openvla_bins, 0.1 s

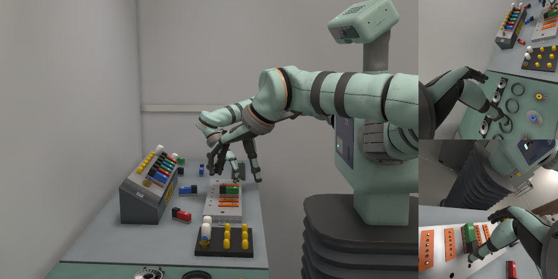R 66 127 1424, 1 97 23, 60 18 -78, 81, tips 13 -7 104, 17 86 105, 4 86 106. L 53 68 823, 0 97 23, 84 12 -53, 81, tips 13 10 103, 18 -89 104, 3 -90 105. Base. Camera 549, 0 -97 -22

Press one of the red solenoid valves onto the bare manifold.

128 128 128 129 169 137 255 128 128 128 128 128 128 128 128 128 128 128 128 128 128 128 255 128 128 128 128 128 128 128 128 128 128 128 128
